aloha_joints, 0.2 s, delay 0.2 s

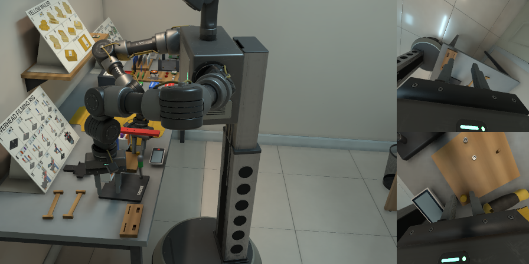R joints 82 10 -126 129 -53 -41 -41, 324 -75 34, 13 22 -97, 86 -52 0, 30. L joints 131 64 -134 117 -77 13 -130, 419 461 257, 0 0 -100, 100 4 0, 42. Torso joints 771. Base. Camera 338 1418 1002, -16 -85 -50, -99 16 4
[2.295, 1.115, -2.334, 2.044, -1.350, 0.223, -2.265, 0.38, 1.430, 0.179, -2.193, 2.244, -0.924, -0.707, -0.720, 0.27, 0.771, 0.000, 0.000, 0.000]

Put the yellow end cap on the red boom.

[2.294, 1.115, -2.334, 2.044, -1.350, 0.223, -2.265, 0.38, 1.430, 0.179, -2.192, 2.241, -0.923, -0.706, -0.722, 0.00, 0.771, 0.000, 0.000, 0.000]
